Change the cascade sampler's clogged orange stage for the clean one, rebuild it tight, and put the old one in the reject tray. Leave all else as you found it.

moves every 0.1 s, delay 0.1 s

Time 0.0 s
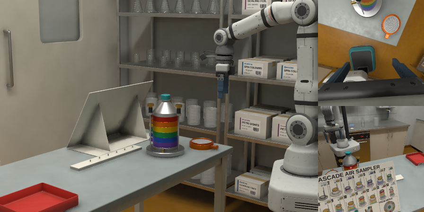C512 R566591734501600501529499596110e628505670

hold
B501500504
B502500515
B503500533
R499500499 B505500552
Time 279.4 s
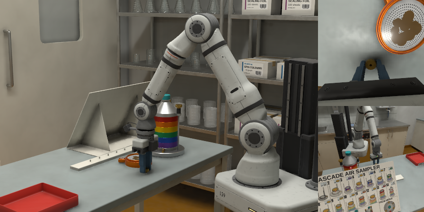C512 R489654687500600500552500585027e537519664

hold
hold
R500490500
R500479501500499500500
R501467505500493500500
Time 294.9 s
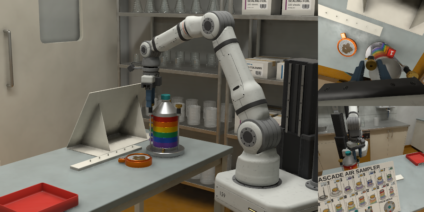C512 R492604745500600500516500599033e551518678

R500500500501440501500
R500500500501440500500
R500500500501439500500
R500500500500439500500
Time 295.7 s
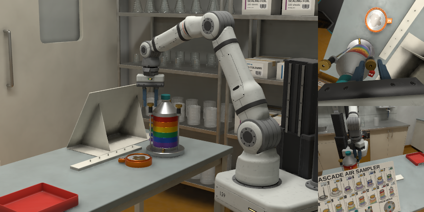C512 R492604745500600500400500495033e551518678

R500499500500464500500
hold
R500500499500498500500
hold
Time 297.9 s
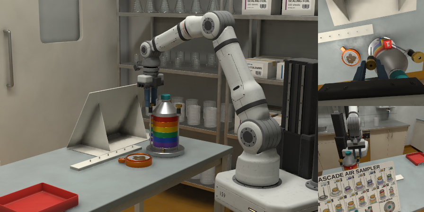C512 R492604745500600501576499565026e551518678

R499500500499561500500
R499500500499561501500
R499500500500561501500
R499500500500560500500
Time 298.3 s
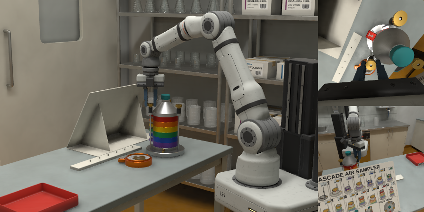C512 R492604745501600500598500482026e551518678

R500500500499560500500
R500500500499561500500
R500500500500561500500
R500500500500561500500
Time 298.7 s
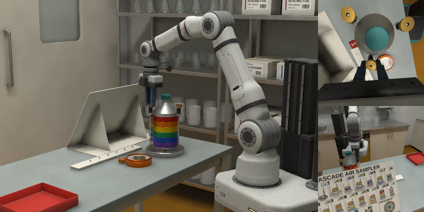C512 R492604745500600500548500412025e551518678

R500500500500561500500
R500500500499561500500
R500500500499556500510
R500500500499536500508
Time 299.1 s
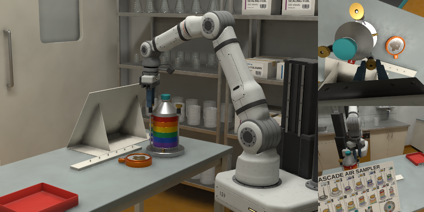C512 R492604745500600500462500408025e551518678

hold
hold
R500500500500500500500
hold
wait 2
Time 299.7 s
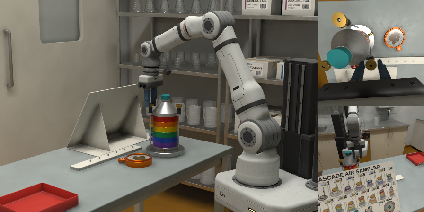C512 R492604745500600500443500418033e551518678

hold
R500500499500475500500
R500500500500450500500
R500500500501440500500
R500500500501440500500
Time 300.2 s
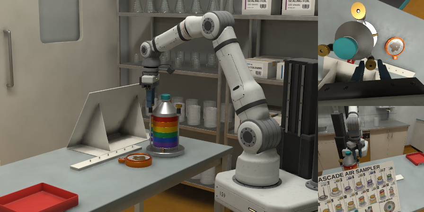C512 R492604745500600500486500401033e551518678

R500499499500439500500
R500499500500439500500
R500500501500440500500
R500500500500440500500
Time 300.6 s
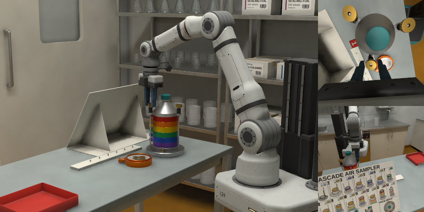C512 R492604745500600500568500427033e551518678

R500500500500439501500
R500500500501439501500
R500500500501440500500
R500500500501439500500
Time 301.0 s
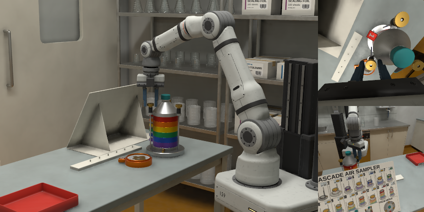C512 R492604745500600500600500507033e551518678

R500500500500439500500
R500500500500439500500
R500500500500440500500
R500500500501440500500
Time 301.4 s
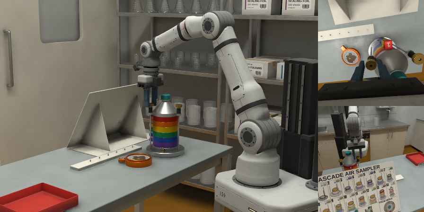C512 R492604745500600500557500582033e551518678

R500500500501439500500
R500500499500439500500
R500500500500439500500
R500500500501440501500
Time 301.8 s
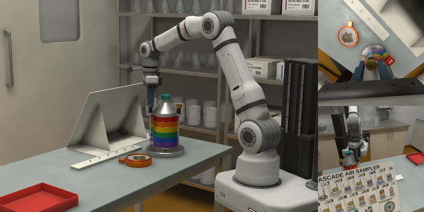C512 R492604745500600500472500596033e551518678

R500499500501440501500
R500499500500439500500
R500500500500439500500
R500500500501439500500
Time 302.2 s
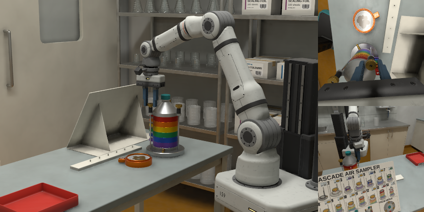C512 R492604745500600500408500538033e551518678

R500500500501440500500
R500500500500444500483
R500500500500464501500
R500500500500486501500
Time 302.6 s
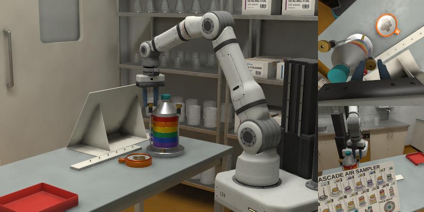C512 R492604745500600500409500458033e551518678

hold
hold
hold
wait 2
R499500500500525500500
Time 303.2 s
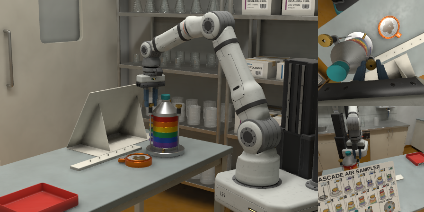C512 R492604745500600500412500453026e551518678

R499500500500550500500
R500500500499560499500
R500500500499561499500
R500500500499561500500
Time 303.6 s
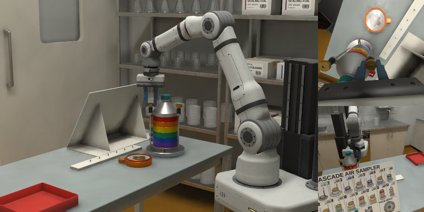C512 R492604745500600500402500519026e551518678

R500500500500561499500
R500500500499561499500
R500500500499561500500
R500500500499561500500
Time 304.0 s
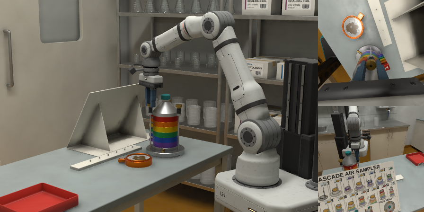C512 R492604745500600500454500589026e551518678

R500500500499561500500
R500500500499560500500
R500500500499560500500
R500500499498561500500
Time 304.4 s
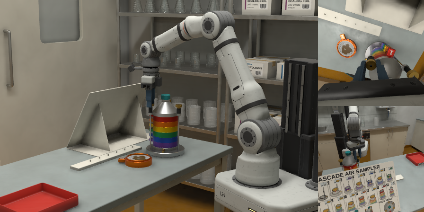C512 R492604745500600501540499592026e551517678

R500500499498561500500
R500500499499561500500
R500500499499561500500
R500500499499561501500
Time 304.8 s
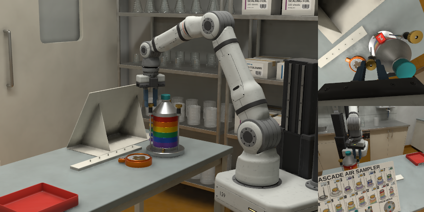C512 R492604745501600500597499526026e551518678

R499500499499561501500
R499500499499560500500
R499500499500560500500
R499500500500561500500
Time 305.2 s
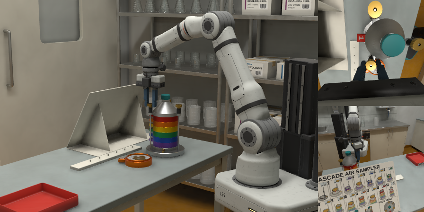C512 R492604745500600500581500442026e551518678

R499500500499561500500
R499500500499561500500
R499500500499561500500
R499500500499561500500
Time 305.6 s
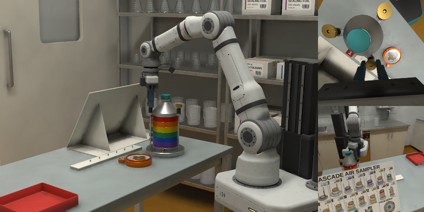C512 R492605745500600500505500400026e551518678

R499500500499556500510
R499500500499536500507
hold
hold
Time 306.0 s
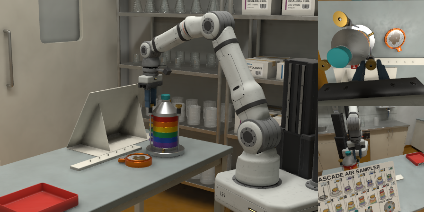C512 R492605745500600500443500418033e551518678

R501499500500500500500
hold
R500500500
hold
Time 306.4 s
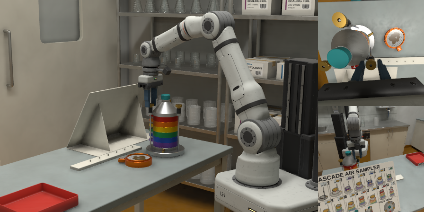C512 R492604745500600500443500418033e551518678

hold
R500500499500475500500
R500500500500450500500
R500500500501440501500
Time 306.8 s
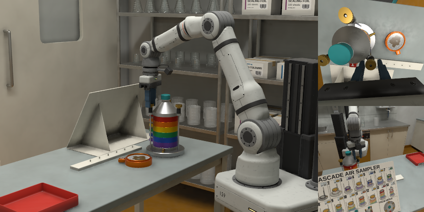C512 R492605745500600500464500407033e551518678

R500500500500440501500
R500499500500439500500
R500499500501439500500
R500500500501439500500
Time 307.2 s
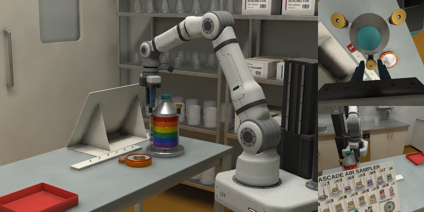C512 R492604745500600500550500414033e551518678

R500500500500439500500
R500500500500440500500
R500500500500440500500
R501499499500439500500
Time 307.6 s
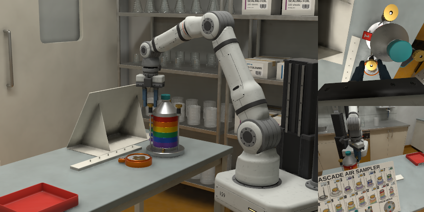C512 R492605745500600500599500484033e551518678

R500500500500439500500
R500500500500440501500
R500500500501440501500
R500500500501439500500
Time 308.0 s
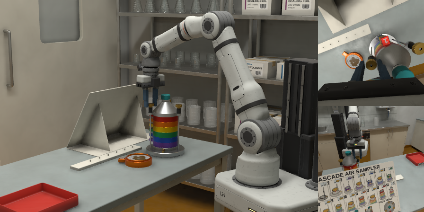C512 R492604745500600500574500567033e551518678

R500500500501439500500
R500500500500439500500
R500500500500439500500
R500500500501439500500
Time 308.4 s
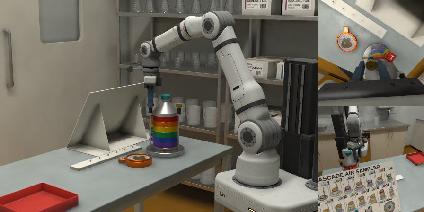C512 R492604745500600500494500600033e551518678

R500500500501440500500
R500499500500440500500
R500499500500439500500
R500500500501439501500
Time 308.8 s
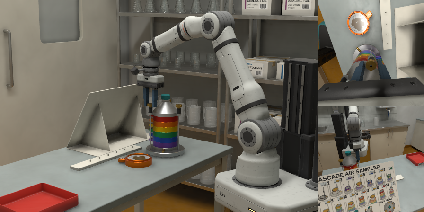C512 R492604745500600500419500558033e551518678

R500500500501440501500
R500500500500440500500
R500500500500443500467
R500500500500464500500
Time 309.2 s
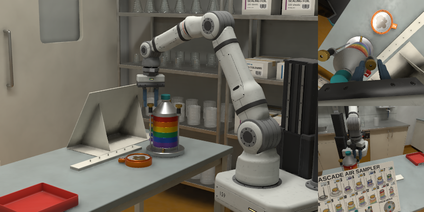C512 R492604745500600500404500474033e551518678

R500500500500487500500
hold
hold
hold
R499500500500521500500
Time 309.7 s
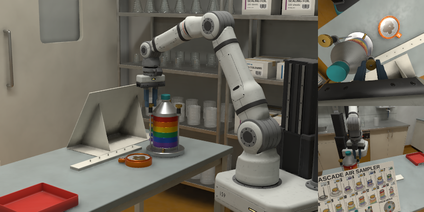C512 R492605745500600500411500454024e551518678

R499500500500543500500
R499500500500552500500
R499500500500553500500
R500500500500553500500
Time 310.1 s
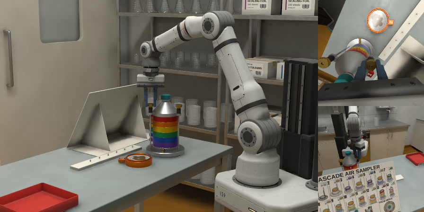C512 R492605745500600500400500510024e551518678

R500500500499553500500
R500500500499553500500
R500500500499552500500
R500500500499552500500
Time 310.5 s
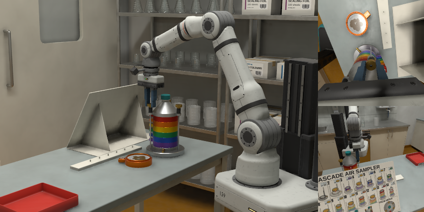C512 R492605745500600500436500577024e551518678

R500500500499552500500
R500500500499552500500
R500500500499552500500
R500500500499553500500
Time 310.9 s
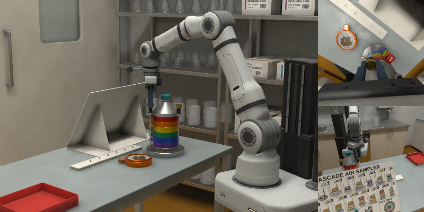C512 R492605745500600501507499600024e551518678

R500500499498553500500
R500500499498552500500
R500500499499552500500
R500500499499553501500
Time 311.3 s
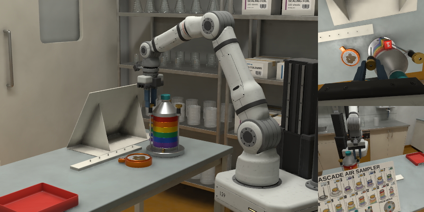C512 R492605745501600501574499567024e551518678

R500500499499553501500
R500500499499553501500
R500500499499553501500
R500500499499553501500
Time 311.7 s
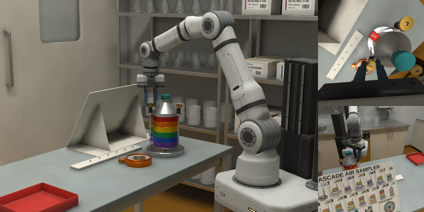C512 R492605745500600501600500497024e551518678

R499500499499552501500
R499500499499546500500
R499500499499539500500
R499500499499528500500
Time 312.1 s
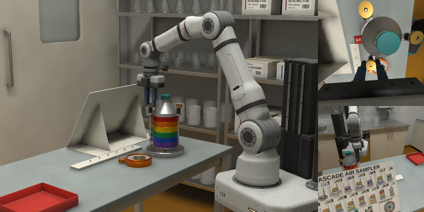C512 R492605745500600500575500434024e551518678

R499500499500519500500
R499500499500514500500
R499500499500513501500
R499500499500513501500
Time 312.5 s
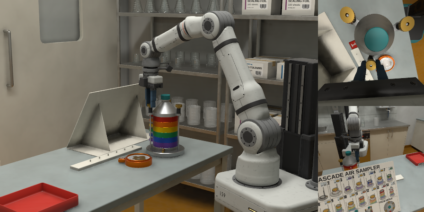C512 R492605745500600500555500416024e551518678

R499500499499513500500
R499500499499513500500
R499500500500513500500
R499500500500513500500
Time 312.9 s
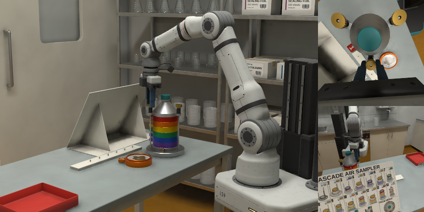C512 R492605745500600500539500408024e551518678

R499500500500513500500
R499500500500513500500
R499500500500513500500
hold
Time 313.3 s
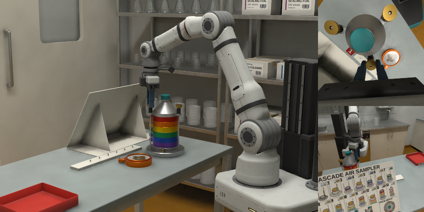C512 R492605745500600500523500403024e551518678

hold
R499500500500502500500
hold
hold
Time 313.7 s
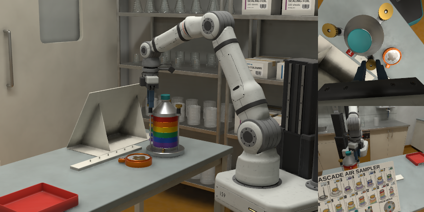C512 R492605745500600500518500402024e551518678

R499500500500501501512
hold
hold
hold
